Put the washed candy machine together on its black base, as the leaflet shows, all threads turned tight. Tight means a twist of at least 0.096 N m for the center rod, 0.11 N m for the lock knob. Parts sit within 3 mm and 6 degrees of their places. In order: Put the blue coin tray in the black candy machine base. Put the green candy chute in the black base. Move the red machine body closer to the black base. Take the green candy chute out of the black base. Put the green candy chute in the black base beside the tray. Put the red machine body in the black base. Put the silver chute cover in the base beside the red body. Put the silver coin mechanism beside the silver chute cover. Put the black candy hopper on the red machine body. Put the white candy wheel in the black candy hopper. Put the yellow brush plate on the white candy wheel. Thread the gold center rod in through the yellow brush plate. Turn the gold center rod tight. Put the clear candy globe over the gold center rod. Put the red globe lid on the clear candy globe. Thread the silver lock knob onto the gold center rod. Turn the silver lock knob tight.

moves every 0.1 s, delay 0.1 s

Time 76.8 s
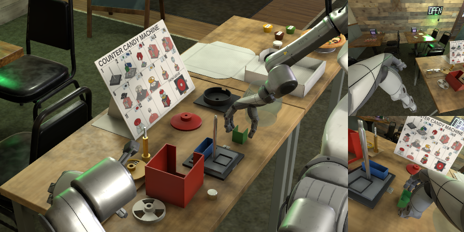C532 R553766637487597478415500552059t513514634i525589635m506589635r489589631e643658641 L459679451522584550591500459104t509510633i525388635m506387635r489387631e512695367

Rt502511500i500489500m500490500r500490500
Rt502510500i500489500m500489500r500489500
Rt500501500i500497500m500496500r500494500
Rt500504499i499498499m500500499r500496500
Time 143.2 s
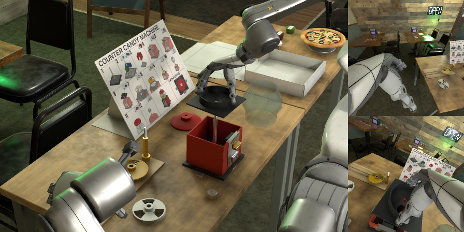C532 R529717611487598482417499556099t509494634i525609636m507610635r489607631e633635635 L459679451522584550591500459104t509510633i525388635m506387635r489387631e512695367

R501510494t498533502m500488501
R501506499t498533502
R502503500t498533502
Rt498533502
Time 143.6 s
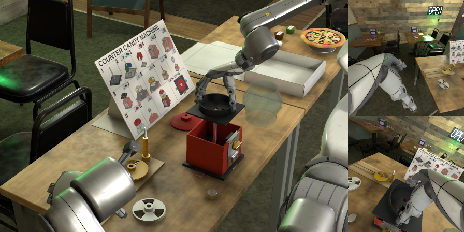C532 R529721608488597481414499551099t509494634i525609636m507610636r489607631e630636636 L459679451522584550591500459104t509510633i525388635m506387635r489387631e512695367

Rt498533502
Rt497533502
Rt497533502
R501500500t497533502
R501501500501500499500t497533502
R501502500t497533502
R501503500t497533502
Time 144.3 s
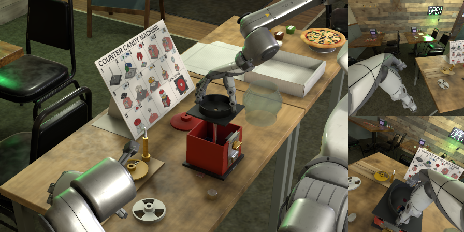C532 R529721608489598481414500551099t509494634i525609636m507610636r489607631e629636636 L459679451522584550591500459104t509510633i525388635m506387635r489387631e512695367

R501505500t497533502
R502507500t497532502
R502509500t497532502
R502510500t497532502
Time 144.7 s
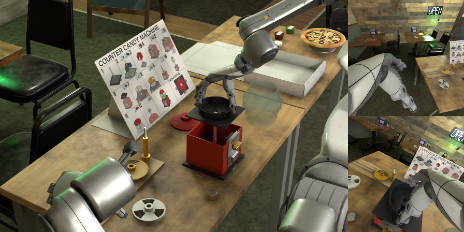C532 R529724608489598482414500551100t509494634i525609636m507610636r489607631e628637637 L459679451522584550591500459104t509510633i525388635m506387635r489387631e512695367

R501511500t497533502r501495501e491501501
R501513500t497533502i498483503
R501514500t497533502
R501514500t497532502
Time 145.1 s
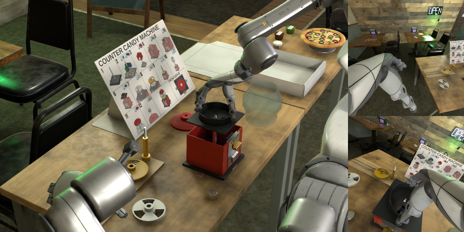C532 R529729608489598481414500551100t509494634i525609636m507610636r489607631e625638637 L459679451522584550591500459104t509510633i525388635m506387635r489387631e512695367

R501514500t497532502r501496501
R502513500t497532502
R502511500t497532502
R502509500t496532502
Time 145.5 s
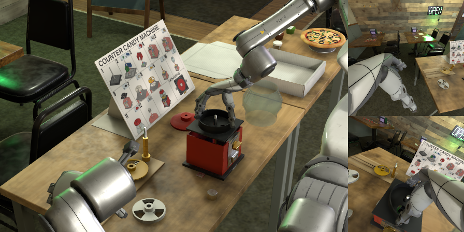C532 R529736608489598481414500551099t509494634i525609636m507610636r489607632e623641639 L459679451522584550591500459104t509510633i525388635m506387635r489387631e512695367

R501507500t496532502
R501506500t496532502
R501504500t496532502
R501502500t496532502
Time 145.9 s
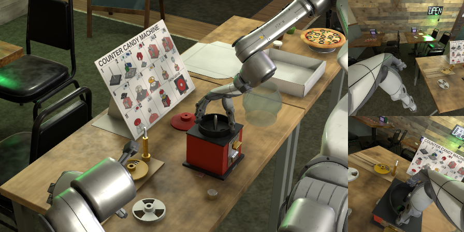C532 R529740608489598481414500551100t509494634i525609636m507610636r489607632e621643639 L459679451522584550591500459104t509510633i525388635m506387635r489387631e512695367

Rt496532502
Rt496532502
Rt496532502
Rt496532502
Rt498516502i499491502m500494500r500498500
R501500500t500499500i500499500m500499500r500500501
R501499500i500501500m500501500r500501500
hold
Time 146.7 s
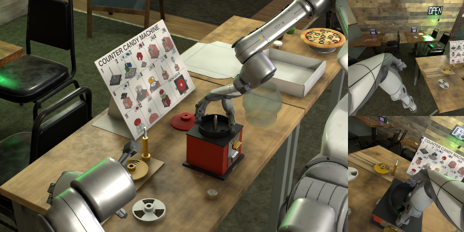C532 R529740608489598482414500552103t509491633i525610636m507610635r489608632e621643639 L459679451522584550591500459104t509510633i525388635m506387635r489387631e512695367

R502498500t500502500i500501500m500501500r500501500
Rt500501501m500502500r500502500
R501498500t500496498i500504497m500505497r500505499
Rt499491495i499506496m500509495r500510496
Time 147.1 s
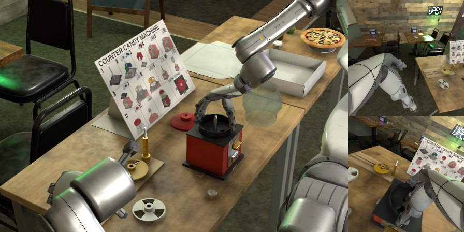C532 R529740608489598482414500551104t509490633i525612635m507613635r489610632e621643639 L459679451522584550591500459104t509510633i525388635m506387635r489387631e512695367

R501494500t499492495i500510494m500506496r500509496
R501488500t500496497i500506496r500506497
R502480500t500500499e505488495
R502472500t500501501r500501499
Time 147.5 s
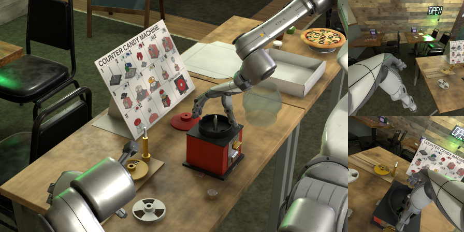C532 R529736608489598482414500552104t508482628i525620630m507619631r489619628e622642639 L459679451522584550591500459104t509510633i525388635m506387635r489387631e512695367

R501471500i500499501
R501478500
R501488500
R501495500
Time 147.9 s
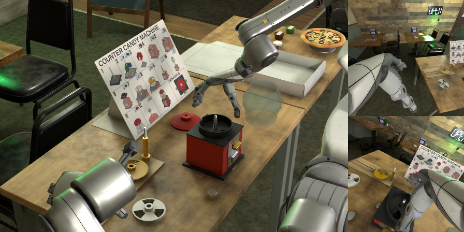C532 R529726608489598482414500552104t508483629i525619631m507619631r489620627e627637637 L459679451522584550591500459104t509510633i525388635m506387635r489387631e512695367

hold
hold
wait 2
R497501498500501500500t500502501i500498501m500499501r500499501
R492503494t501505503i500494503m500496503r500496503
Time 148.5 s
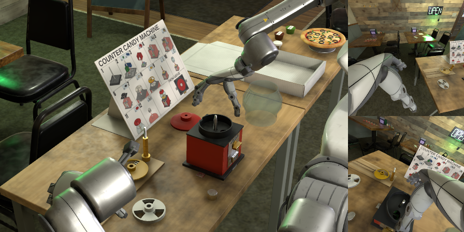C532 R529725608489598482414500552104t508483629i525619631m507619631r489620627e627637637 L459679451522584550591500459104t509510633i525388635m506387635r489387631e512695367

R485507488501502499500t501509504i500491504m500492504r500493504
R479510483501503499500t501511503i500489503m500490503r500490503
R472512477501504500500t502511502i500489502m500489502r500489502e448500495
R468514473502504500500i500491501m500490501r500489500
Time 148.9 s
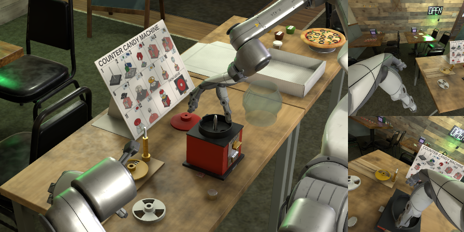C532 R522728603490598483416501554104t509491633i525610635m507612635r489613631e616637636 L459679451522584550591500459104t509510633i525388635m506387635r489387631e512695367

R467515470502504499500t500502500i500492500m500490500r500489500
R467515469502505499500i500491500m500489500r500489500
R468515468502505500500t500501500i500490500m500489500r500489500e440510480
R469516467502505500500t501505500i500490500m500489500r500489500e442512476
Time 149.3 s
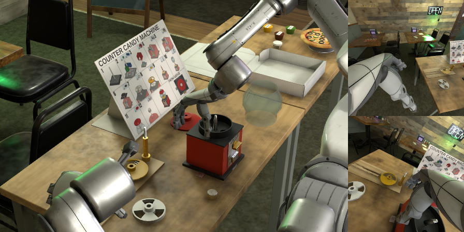C532 R508735591490598486420501560085t510497634i525598636m507599635r489599631e590639631 L459679451522584550591500459104t509510633i525388635m506387635r489387631e512695367

R470516466502505499500t501508500i500489500m500489500r500489500e445513473
R472516464502504499500t502510500i500490500m500494500r500495500e449515471
R473516463501504500500t502510500i500496500m500495500r500495500e452515468
R475516463501505500500t502511501i500497500m500496500r500496500e455517466
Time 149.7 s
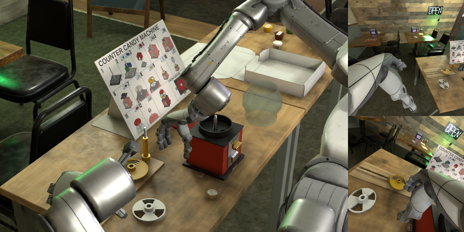C532 R494742576491599489424501565064t511505634i525585636m507586636r489586631e567644620 L459679451522584550591500459104t509510633i525388635m506387635r489387631e512695367

R477516462502505499500t502511501
R479516462502505499500t500503500i500496499
R481514466501504500500t500511498i500492498m500495499
R485511471501503500500t500501500i501500500m500499500
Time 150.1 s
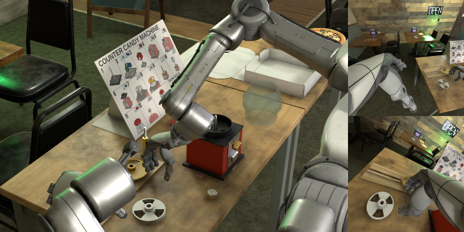C532 R483751558492599492430500571048t513517634i525580635m507582635r489582631e546653601 L459679451522584550591500459104t509510633i525388635m506387635r489387631e512695367

R491507480501502500500t500504500i500501501
R495504488t500499500i500504501m500502500
R498502494500501501500
Rt500499500m500501500
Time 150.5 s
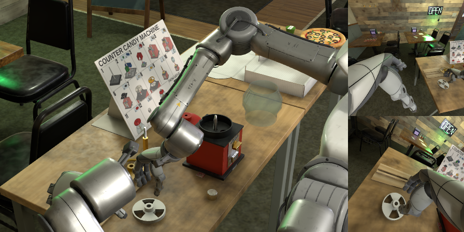C532 R479754550493600493432500573044t514521634i525580636m507581635r489582631e542656595 L459679451522584550591500459104t509510633i525388635m506387635r489387631e512695367

Ri500501500
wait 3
R502498501
hold
hold
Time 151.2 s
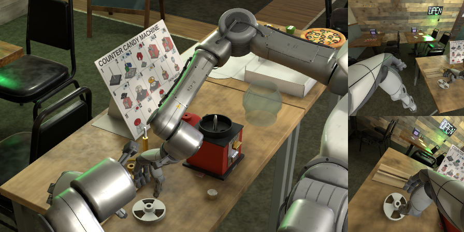C532 R479754549492599493432500573046t513520634i525582636m507582635r489582631e541656594 L459679451522584550591500459104t509510633i525388635m506387635r489387631e512695367

hold
R501503501
R501507501
R501514500
R502519500
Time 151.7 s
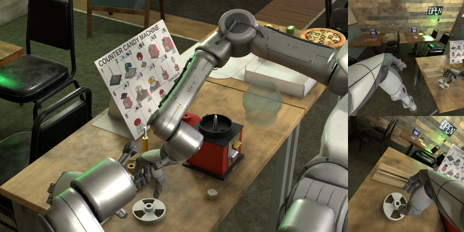C532 R479755550492599493432500573046t513520634i525582636m507582635r489582631e541657594 L459679451522584550591500459104t509510633i525388635m506387635r489387631e512695367

R502523500499499500500
R501523500
R502520501500500500500
R502515500
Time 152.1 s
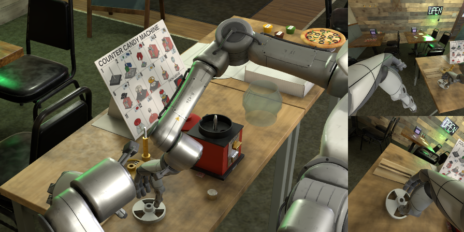C532 R479765550493599492431501573046t513520634i525582636m507582635r489582631e540664594 L459679451522584550591500459104t509510633i525388635m506387635r489387631e512695367

R501509500
R501505500
hold
hold
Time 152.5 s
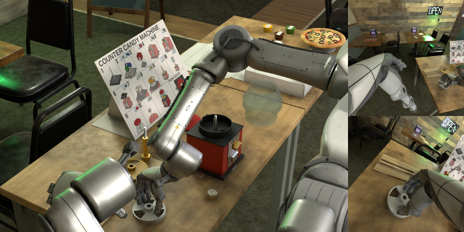C532 R479770550493599493432500573046t513520634i525582636m507582635r489582631e539668593 L459679451522584550591500459104t509510633i525388635m506387635r489387631e512695367

R501500501t500502500i500498500m500498500r500498500
Rt501505500i500494500m500495500r500495500
Rt501508500i500491500m500492500r500492500
Rt502510500i500490500m500490500r500490500
Rt502510500i500489500m500489500r500489500
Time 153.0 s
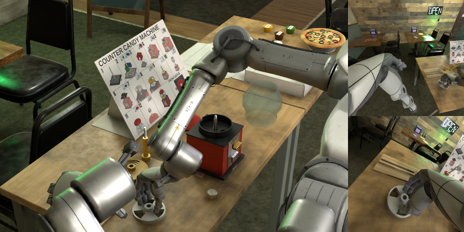C532 R479770550493599493432500573037t514524634i525576636m507577635r489577631e539668593 L459679451522584550591500459104t509510633i525388635m506387635r489387631e512695367

Rt502509500i500494500m500495500r500495500
Rt500503500i500495500m500495500r500495500
Rt500503499i499497499m500498499r500495500
Rt501514496i499491497m500495498
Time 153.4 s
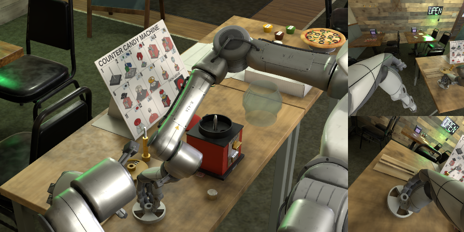C532 R479770550493599493432500573021t515532635i525568636m507570636r489568631e539668593 L459679451522584550591500459104t509510633i525388635m506387635r489387631e512695367

Rt502524491i498487495m499493497
R502499500t502525491i498487495
R502497500t502526491i498486495m499490497r500498500
R501494500t502525491i498485495m500489496
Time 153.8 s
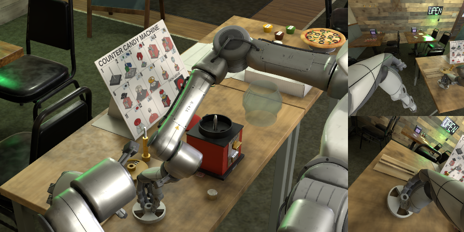C532 R479770550492599493432500573018t516533634i525566635m506570635r489563631e539668593 L459679451522584550591500459104t509510633i525388635m506387635r489387631e512695367

R501488500t501517495i499488497m500491497
R501480500t501515495i499489496
R501473500t500514496i498490497
R502470500t501515495i498490496
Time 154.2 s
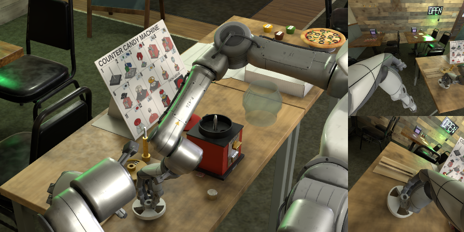C532 R479765550492599493432500573018t516534634i525566636m506569636r489562631e539664594 L459679451522584550591500459104t509510633i525388635m506387635r489387631e512695367

R502475501t501517495
R501482500t501519494i498489496
R501491500t501519494
Rt501519494
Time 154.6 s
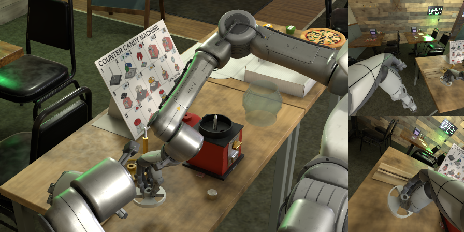C532 R479755550492599493432500573018t516533634i525565635m506569636r489561631e541657595 L459679451522584550591500459104t509510633i525388635m506387635r489387631e512695367

Rt501519494i499487496m500493497r500499500
Rt501519494
R501498500t501519494
R502493501t500519494i498488496
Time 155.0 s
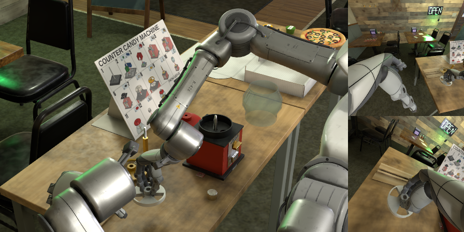C532 R479755550493599493432500573017t516533634i526565636m506567635r489561631e541657595 L459679451522584550591500459104t509510633i525388635m506387635r489387631e512695367

R503487502t500518494m500494498
R505477505t500518494i497489496
R508468508t500517495
R511461512500501500500t500517495
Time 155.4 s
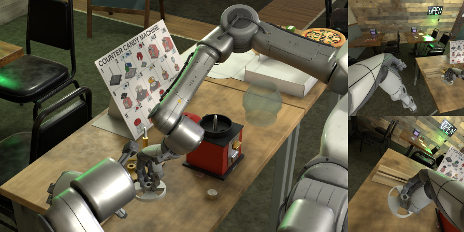C532 R479749551492599493432500573016t516533634i526565636m506567635r489561631e543653596 L459679451522584550591500459104t509510633i525388635m506387635r489387631e512695367

R514459516t500517495
R518460521t500517495
R522464525t500517495m500495498
R525468529500501500500t500516495i499489496
